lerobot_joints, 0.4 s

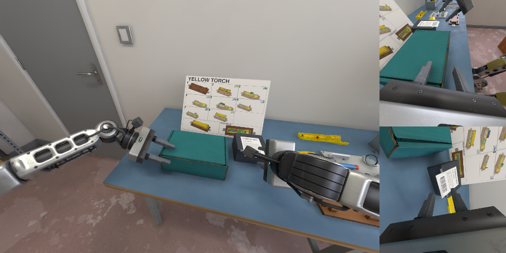R joints 62 49 -73 134 -156 86 -14, 458 -145 917, 77 5 -64, 64 4 77, 40. L joints 25 64 -33 110 -60 54 -79, 413 166 898, 17 -88 -45, -97 -7 -23, 52. Torso joints 353. Base. Camera 125 20 1243, 79 19 -58, 23 -97 0
{"right_j1.pos": 61.7, "right_j2.pos": 49.2, "right_j3.pos": -73.4, "right_j4.pos": 134.4, "right_j5.pos": -155.5, "right_j6.pos": 86.1, "right_j7.pos": -14.5, "right_grip.pos": 36, "left_j1.pos": 25.1, "left_j2.pos": 64.2, "left_j3.pos": -33.3, "left_j4.pos": 109.9, "left_j5.pos": -59.8, "left_j6.pos": 54.0, "left_j7.pos": -79.3, "left_grip.pos": 47, "t1.pos": 353.0, "forward.pos": 0.0, "left.pos": 0.0, "turn_left.pos": 0.0}

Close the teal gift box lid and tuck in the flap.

{"right_j1.pos": 61.7, "right_j2.pos": 49.2, "right_j3.pos": -73.3, "right_j4.pos": 134.4, "right_j5.pos": -155.5, "right_j6.pos": 86.0, "right_j7.pos": -14.5, "right_grip.pos": 36, "left_j1.pos": 24.3, "left_j2.pos": 63.9, "left_j3.pos": -33.6, "left_j4.pos": 109.6, "left_j5.pos": -60.2, "left_j6.pos": 53.6, "left_j7.pos": -80.2, "left_grip.pos": 47, "t1.pos": 353.0, "forward.pos": 0.2, "left.pos": 0.0, "turn_left.pos": 0.0}
